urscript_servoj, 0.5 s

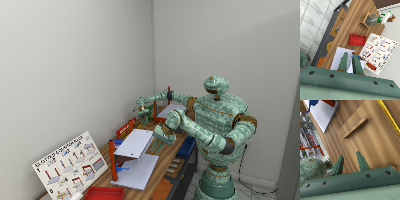R joints 112 96 -110 84 -90 104 -60, 362 -527 139, 10 54 -84, 26 -82 -50, 39. L joints 95 22 -50 68 103 -115 -51, 667 150 332, 46 -25 -85, 67 -53 51, 15. Torso joints 322. Base. Camera 1114 927 900, -46 -83 -31, -87 49 -3
servoj([1.9602, 1.6744, -1.9153, 1.4736, -1.5769, 1.8191, -1.0528]) # right
rq_move(165) # right
servoj([1.6582, 0.3792, -0.8782, 1.1931, 1.7939, -1.9989, -0.8914]) # left
rq_move(219) # left
set_torso([0.322])
set_base([0.000, 0.000, 0.0000])

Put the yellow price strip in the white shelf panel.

servoj([1.9600, 1.6740, -1.9159, 1.4731, -1.5761, 1.8173, -1.0520]) # right
servoj([1.6584, 0.3777, -0.8788, 1.1906, 1.7929, -1.9988, -0.8924]) # left
set_base([0.010, -0.016, 0.0798])
